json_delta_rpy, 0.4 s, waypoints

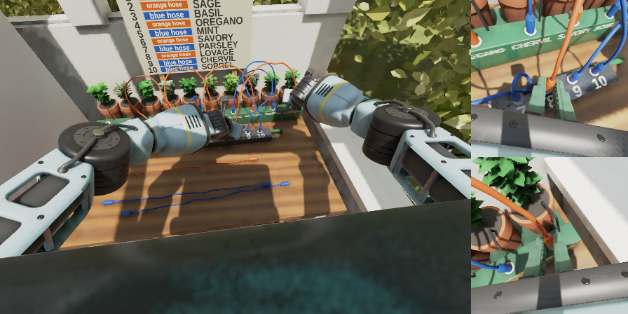R 751 -334 96, 68 -20 -71, -29 -96 0, 13. L 655 -75 67, 61 -36 -71, -51 -86 0, 12. Base. Camera 106 -9 620, 60 -7 -80, -12 -99 0

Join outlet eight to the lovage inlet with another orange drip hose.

{"right": {"position": {"x": -0.4, "y": -0.7, "z": -11.0}, "rotation": {"roll": 0.0, "pitch": 0.0, "yaw": -0.1}, "grip": 0.00}, "left": {"position": {"x": -0.5, "y": -0.6, "z": -12.1}, "rotation": {"roll": 0.0, "pitch": 0.2, "yaw": 0.0}, "grip": 0.00}, "base": {"forward": -0.1, "left": 0.0, "turn_left": 0.0}}
